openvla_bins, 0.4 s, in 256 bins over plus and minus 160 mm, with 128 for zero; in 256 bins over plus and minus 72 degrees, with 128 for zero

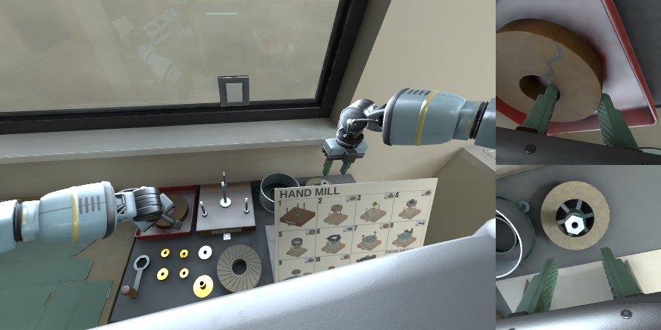R 292 20 652, 1 72 69, 100 -7 6, 51. L -310 183 675, -25 40 88, -64 62 -46, 45. Base. Head -12 45. Camera 1436, 0 -71 -71

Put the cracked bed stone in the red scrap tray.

128 128 128 128 128 128 118 128 123 124 128 127 129 72 128 128 128 128 128
